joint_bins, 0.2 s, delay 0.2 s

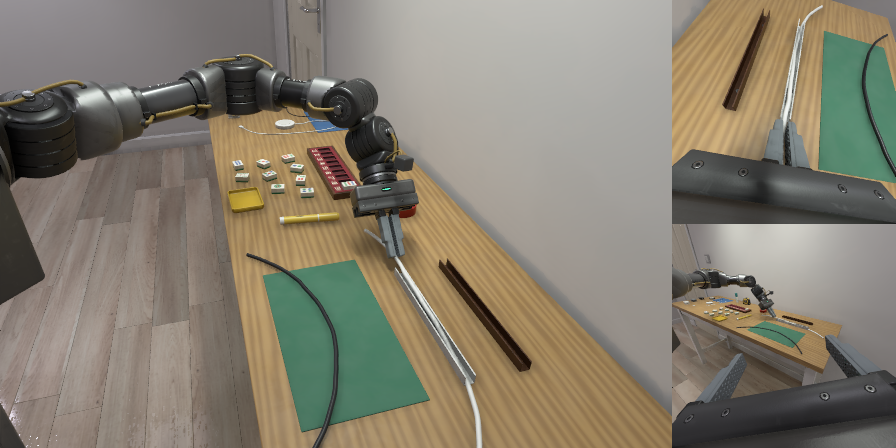R joints 46 46 -15 138 -57 8 -101, 429 -116 1037, 23 96 -16, 95 -18 26, 110. L joints 73 84 -74 84 -54 28 -127, 518 559 834, 49 -49 -72, -71 -71 0, 5. Torso joints 585. Camera 769 -100 1322, -42 74 -53, 87 49 0

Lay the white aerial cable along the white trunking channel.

128 128 128 128 128 128 128 255 123 129 126 128 134 129 127 0 128
